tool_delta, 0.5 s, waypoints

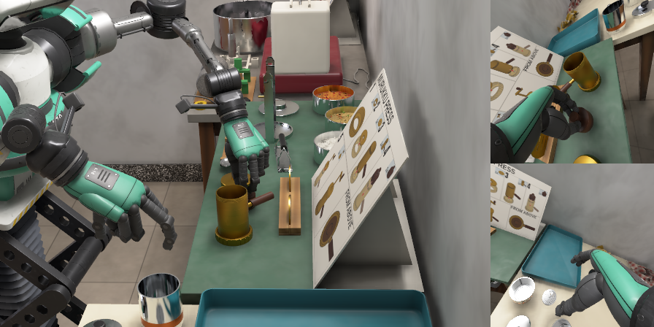R -186 571 926, 8 98 20, 97 -2 -25, 91, tips 15 -6 124, 24 99 125, 6 101 125, -10 40 66, -21 39 60. L -39 750 1396, -1 100 0, -46 -1 89, 15, tips 15 -31 125, 24 -62 126, 6 -61 126, -10 -40 66, -21 -39 60. Camera 803, -2 45 89, 100 4 0

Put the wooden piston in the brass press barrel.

R638503550492565515501t500500500i500502500m500500500r500499501l500500500 L506492400500500500485t501485495i499508497m500507497r500500497l500500497
